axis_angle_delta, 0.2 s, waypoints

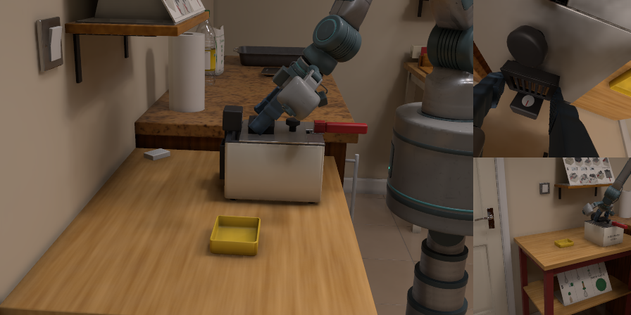R 402 416 160, 61 15 -78, -34 94 -9, 76. Camera -32 1523 473, 38 -87 -31, -91 -41 2

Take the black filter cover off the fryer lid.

position: 0.0 0.0 -0.1; rotation: 0.75 0.59 0.31 1.6; gripper: 6.6
